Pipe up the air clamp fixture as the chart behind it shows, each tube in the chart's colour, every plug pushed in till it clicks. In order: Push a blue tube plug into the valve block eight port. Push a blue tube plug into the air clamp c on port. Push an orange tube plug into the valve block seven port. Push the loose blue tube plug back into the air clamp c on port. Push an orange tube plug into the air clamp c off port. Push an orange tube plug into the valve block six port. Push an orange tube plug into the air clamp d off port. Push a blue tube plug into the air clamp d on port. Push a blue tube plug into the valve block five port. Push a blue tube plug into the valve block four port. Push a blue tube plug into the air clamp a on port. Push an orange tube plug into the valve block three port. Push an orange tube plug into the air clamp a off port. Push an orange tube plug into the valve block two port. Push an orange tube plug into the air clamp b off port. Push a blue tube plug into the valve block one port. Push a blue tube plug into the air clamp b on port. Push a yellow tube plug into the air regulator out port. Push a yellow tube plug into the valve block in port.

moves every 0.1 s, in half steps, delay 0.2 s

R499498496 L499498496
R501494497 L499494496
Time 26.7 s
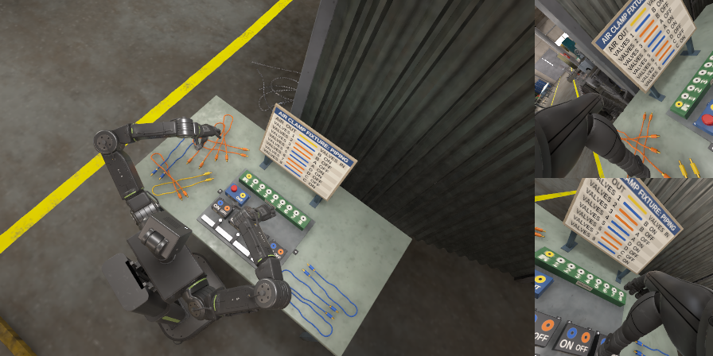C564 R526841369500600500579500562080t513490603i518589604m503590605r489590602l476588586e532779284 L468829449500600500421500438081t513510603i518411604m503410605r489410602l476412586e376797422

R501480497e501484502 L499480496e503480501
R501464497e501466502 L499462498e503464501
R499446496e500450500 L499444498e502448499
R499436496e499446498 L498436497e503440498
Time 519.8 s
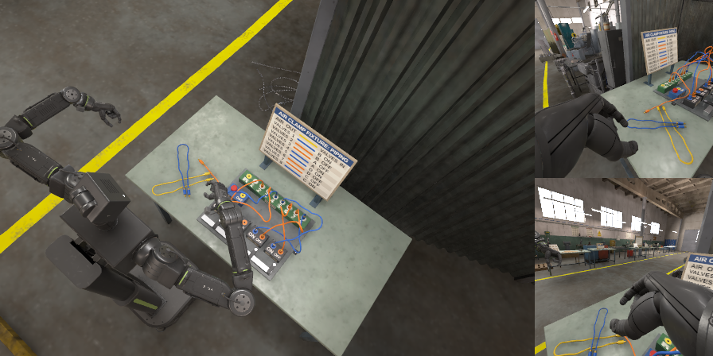C564 R468823391436570532517473595014t512520604i513558605m505536562r492534556l482532550e509821285 L362833468534582454420500440014t512480604i513442605m505464562r492466555l482467550e289791412

R477614613511526505500
R485620612510528504500
R488622612510530504500
R489624611507530504500
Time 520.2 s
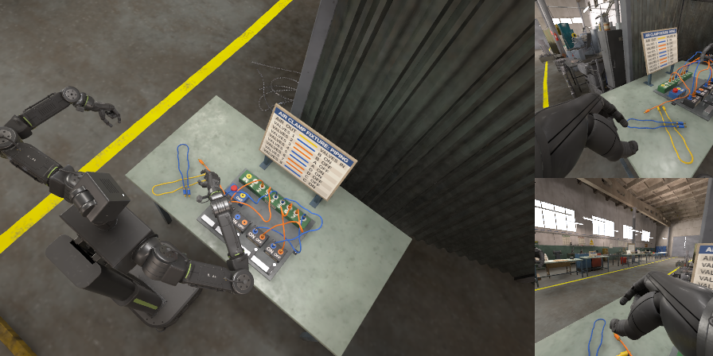C564 R461839411437565543527466590014t512520604i513558605m505536562r492534556l482532550e505840302 L362833468534582454420500440014t512480604i513442605m505464562r492466555l482467550e289791412

R489628608502532504500
R490634601493532507500
R493640592483534509500
R497646582472534512500
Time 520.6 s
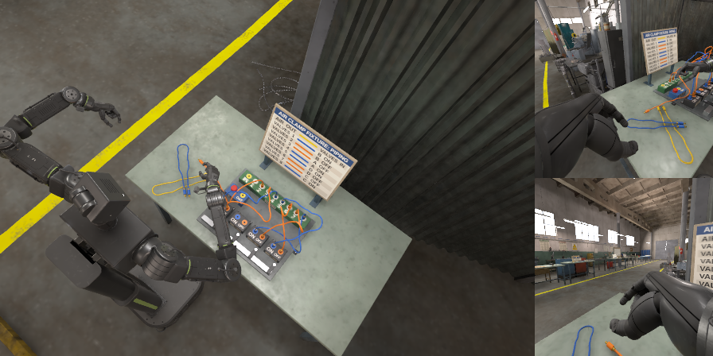C564 R460858430443561555542464583014t512520604i513558605m505536562r492534556l482532550e492858315 L362833468534582454420500440014t512480604i513442605m505464562r492466555l482467550e289791412

R498648572464536515500
R499638559461532518500
R500620550464528518500
R501594537469522515500
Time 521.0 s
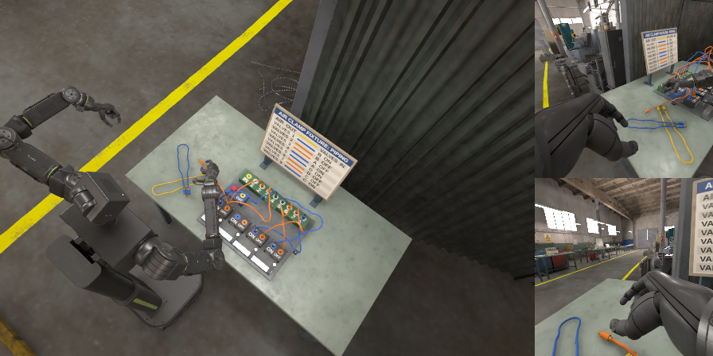C564 R459881446449564557558477578014t512520604i513558605m505536562r492534556l482532550e475868328 L362833468535582454420500440014t512480604i513442605m505464562r492466555l482467550e289791412

R501572525476516511500
R500544514
R499522504492506503500
hold
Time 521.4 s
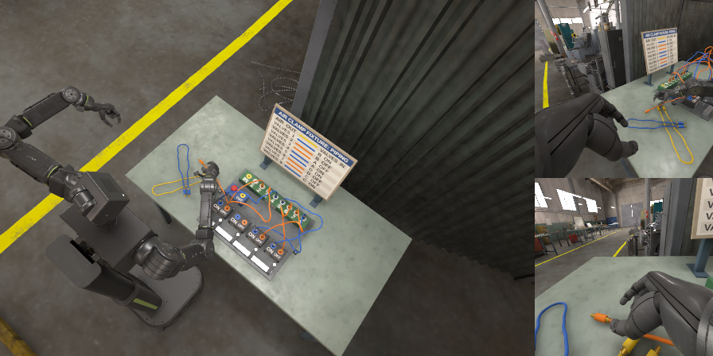C564 R459899453449569552569497572014t512520604i513558605m505536562r492534556l482532550e465870337 L362833468535582454420500440014t512480604i513442605m505464562r492466555l482467550e289791412

hold
hold
hold
hold
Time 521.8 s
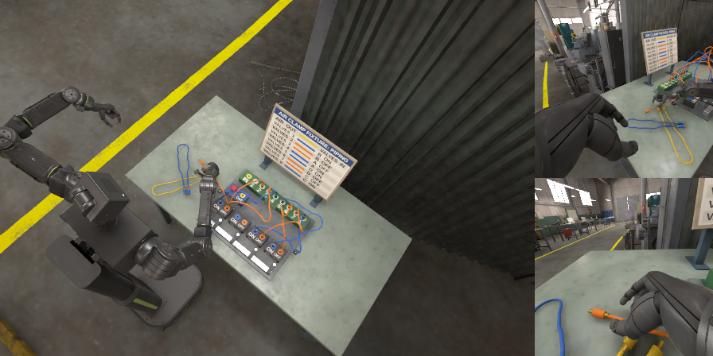C564 R459902454449570550571500570014t512520604i513558605m505536562r492534556l482532550e463870339 L362833468535582454420500440014t512480604i513442605m505464562r492466555l482467550e289791412

R503498497
R504498496
hold
hold
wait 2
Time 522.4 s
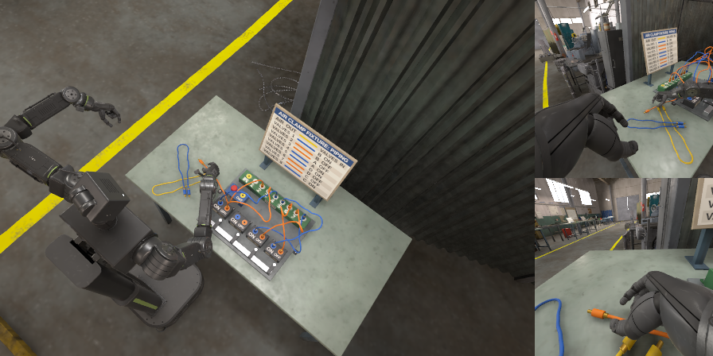C564 R459902454450570550571501570014t512520604i513558605m505536562r492534556l482532550e463870339 L362833468535582454420500440014t512480604i513442605m505464562r492466555l482467550e289791412

R495502506
R488506516
R477510530503498500500
R473516540
R470524543e480480553
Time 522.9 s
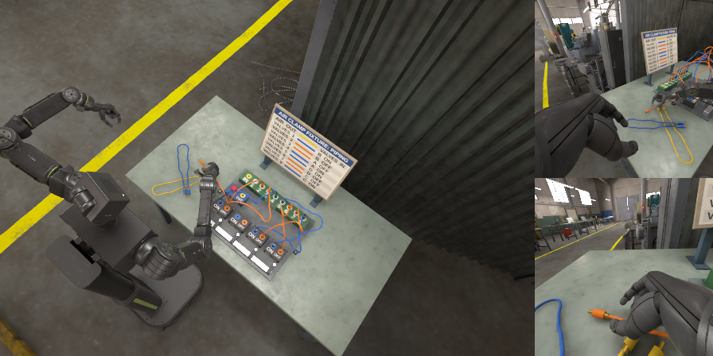C564 R459902455449570550571501570014t512520604i513558605m505536562r492534556l482532550e463869340 L362833468535582454420500440014t512480604i513442605m505464562r492466555l482467550e289791412

R471532539500498500500e486476553
R481534526e494478541
R492532512e498484526
Re500492514
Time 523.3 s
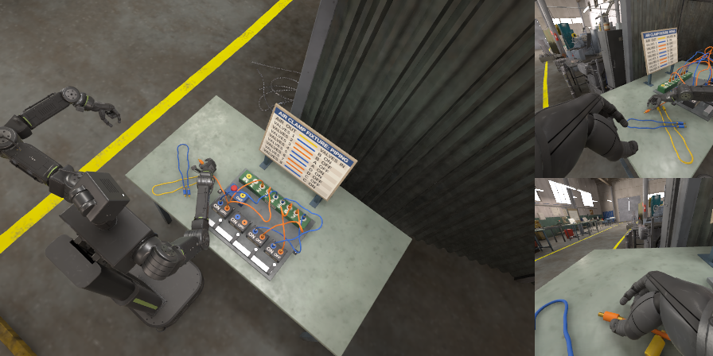C564 R454906462449569551570500571014t512520604i513558605m505536562r492534556l482532550e460866348 L362833468535582454420500440014t512480604i513442605m505464562r492466555l482467550e289791412

R500508497
hold
hold
R500500497
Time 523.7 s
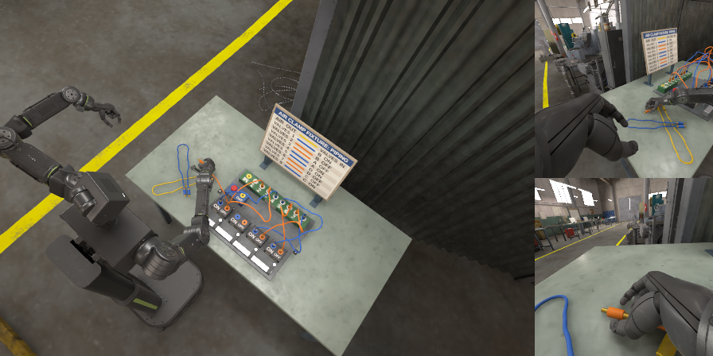C564 R453910464449570550570500572014t512520604i513558605m505536562r492534556l482532550e460865351 L362833468535582454420500440014t512480604i513442605m505464562r492466555l482467550e289791412

Rl500501500
R500500497
R500504497
R500508497t501503500i500495500e504492507
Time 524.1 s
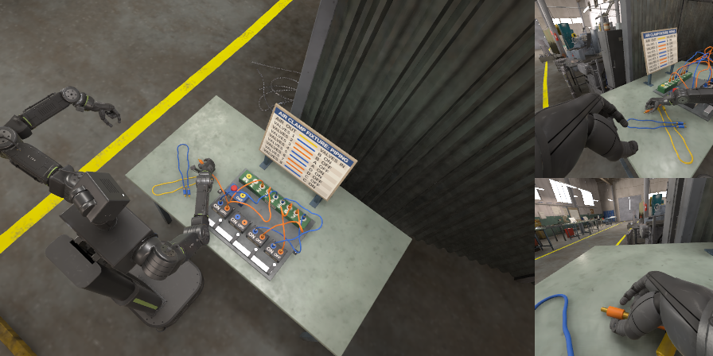C564 R453911464449570550570500572014t512520604i513558605m505536562r492534556l482533550e460865351 L362833468535582454420500440014t512480604i513442605m505464562r492466555l482467550e289791412

Rt501504500e507492507
Ri500494500
Rt500503501i500494500l500499500
Rt499503501i500494500
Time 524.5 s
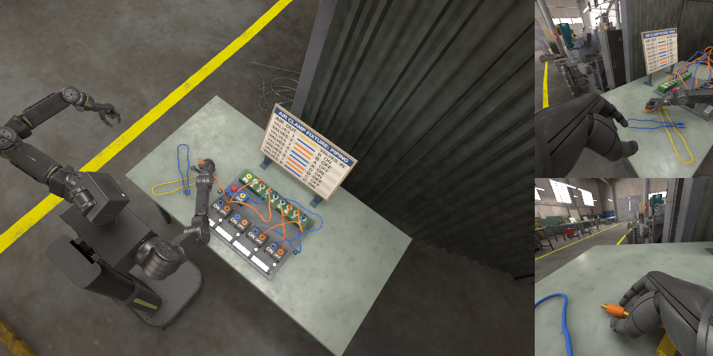C564 R453911464449570550570500572010t513523604i513555606m505536562r492534556l482533550e460864352 L362833468535582454420500440014t512480604i513442605m505464562r492466555l482467550e289791412

Rt500504500i501494500
Ri500498500
Rt500511497i502488496m500500499r500500499
Rt502522492i504478490m501500497r500500498l500501498
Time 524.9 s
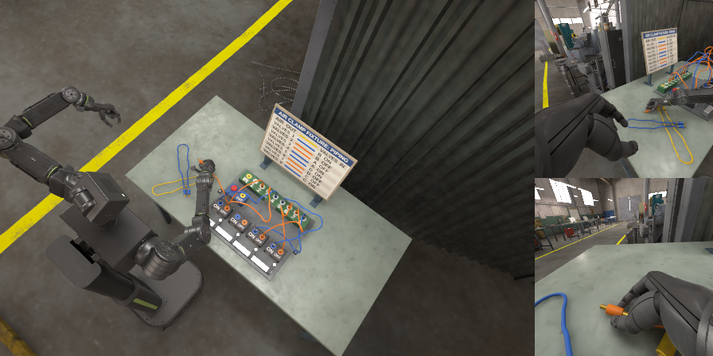C564 R453912464449570550570500572006t513525605i513550606m505536562r492533556l482533550e461864352 L362833468535582454420500440014t512480604i513442605m505464562r492466555l482467550e289791412

Rt503530486i506471484r500500497
Rm500500497l501500498
Rt502528488i505474486m500500497r500500498l500500498
R500496497t501519493i504481492r500500498
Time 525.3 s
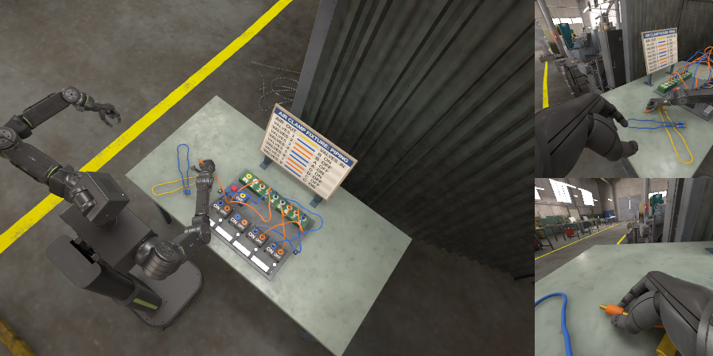C564 R453912464449570550570500572003t513527605i513548606m506536560r492533554l482533548e461864352 L362833468535582454420500440014t512480604i513442605m505464562r492466555l482467550e289791412

R500494497t500514496i502486495m500500497r500500498l500500498e507496501
R500492497r500500498l500500498e510496501
Rt501515495i503485494m500500497r500500498e509496503
Rr500500498l500500498
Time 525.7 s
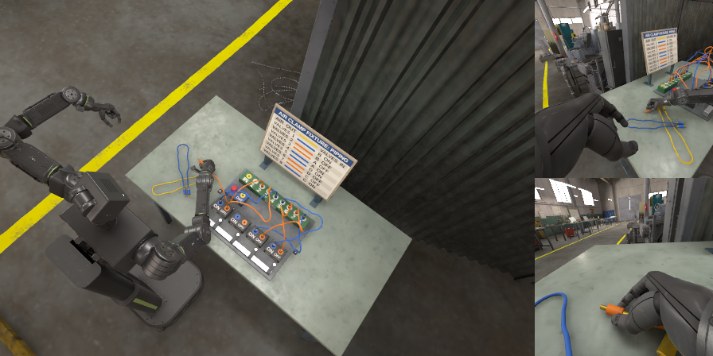C564 R453912464449570550570500572003t513527605i513548606m505537557r492533552l482534546e461864352 L362833468535582454420500440014t512480604i513442605m505464562r492466555l482467550e289791412

Ri503485494m500500498r500501498
R500496497
hold
Rm500501499r500501499l500501499
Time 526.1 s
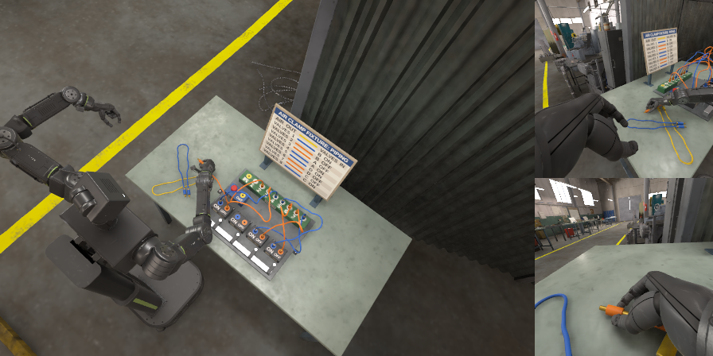C564 R453911464449570550570500572003t513527605i514548606m505537554r492533549l482534544e462863352 L362833468535582454420500440014t512480604i513442605m505464562r492466555l482467550e289791412

hold
hold
hold
hold
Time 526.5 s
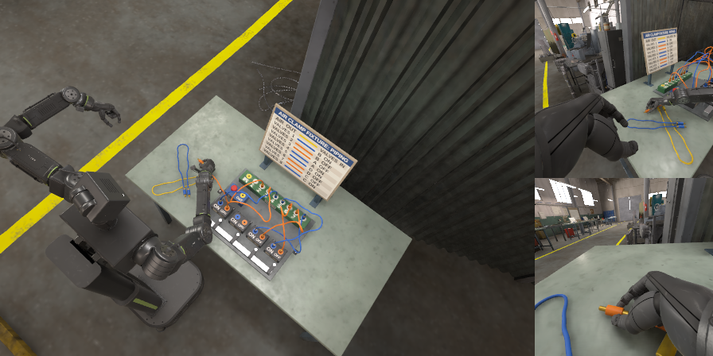C564 R453911464449570550570500572003t513527605i515548606m505537553r492534548l482534543e462863351 L362833468535582454420500440014t512480604i513442605m505464562r492466555l482467550e289791412

Rr499501499
hold
hold
hold
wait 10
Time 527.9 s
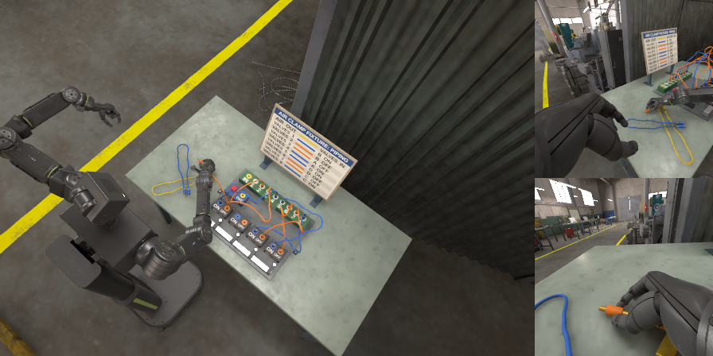C564 R453911464449570550570500572004t512527605i515548606m505538553r491535547l482535543e462863351 L362833468535582454420500440014t512480604i513442605m505464562r492466555l482467550e289791412

hold
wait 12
R501470496500498500500
R501438496499496499500t502520493i502480492r500501500
R500394494496494499500t502521492i502479491
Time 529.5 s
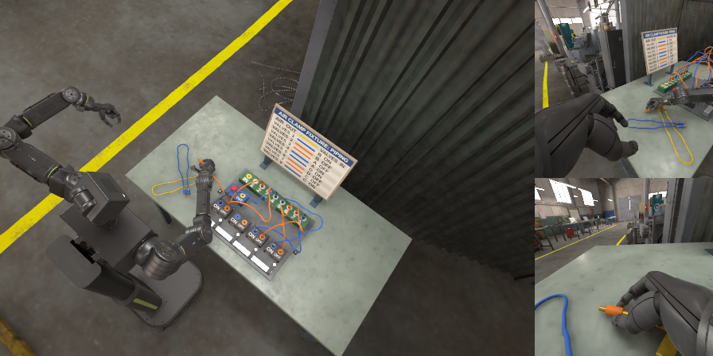C564 R453911464449570550570500572004t512527605i515548606m505538553r491535547l482535543e462863351 L362833468535582454420500440014t512480604i513442605m505464562r492466555l482467550e289791412

R500360492494490500500t503525490i503475488
R498336490492488500500t504529487i505472485e561462508
R498326490492486500500t505532485i506469482e564448519
R498324490491482497500t506535481i506466478
